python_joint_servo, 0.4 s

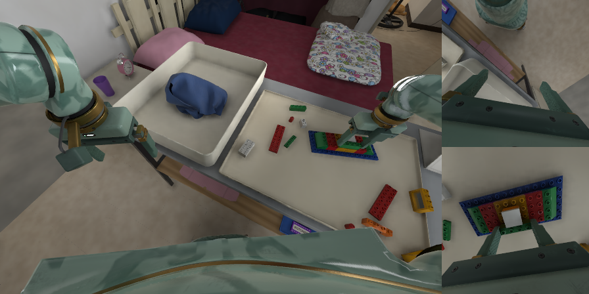R joints 25 75 -22 105 108 -105 -113, 415 -470 56, -1 0 -100, -23 -97 0, 63. L joints 96 53 -76 138 137 -122 127, 357 193 195, 0 0 -100, 0 100 0, 110. Torso joints 254. Base. Camera 169 -6 512, 51 -4 -86, -8 -100 0
right.servo_j([0.442, 1.314, -0.389, 1.829, 1.878, -1.838, -1.978])
right.gripper.move(0.063)
left.servo_j([1.667, 0.922, -1.332, 2.401, 2.385, -2.136, 2.216])
left.gripper.move(0.110)
torso.move(0.254)
base.move(0.000, 0.000, 0.000)

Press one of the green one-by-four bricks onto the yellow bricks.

right.servo_j([0.412, 1.283, -0.367, 1.811, 1.844, -1.834, -1.992])
right.gripper.move(0.054)
left.servo_j([1.670, 0.918, -1.333, 2.397, 2.387, -2.138, 2.218])
